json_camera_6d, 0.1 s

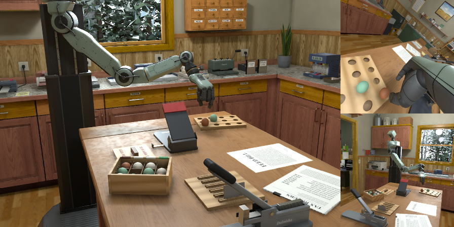R 183 -48 1757, 3 97 26, 61 19 -77, 26, tips 19 25 148, 20 88 150, 8 52 89, -14 48 79. Base. Camera 574, -2 -96 -27
{"arm": {"position": [0.183, -0.048, 1.757], "rotation": [0.794, -0.179, 0.582, 0.608, 0.191, -0.771], "gripper": 0.026, "thumb": [0.019, 0.025, 0.148], "index": [0.020, 0.088, 0.150], "middle": [0.008, 0.052, 0.089], "ring": [-0.014, 0.048, 0.079]}, "base": [0.000, 0.000, 0.000]}

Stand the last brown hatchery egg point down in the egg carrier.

{"arm": {"position": [0.184, -0.015, 1.765], "rotation": [0.794, -0.183, 0.580, 0.607, 0.186, -0.772], "gripper": 0.026, "thumb": [0.019, 0.025, 0.148], "index": [0.019, 0.087, 0.150], "middle": [0.008, 0.052, 0.089], "ring": [-0.014, 0.048, 0.079]}, "base": [0.000, 0.000, 0.000]}
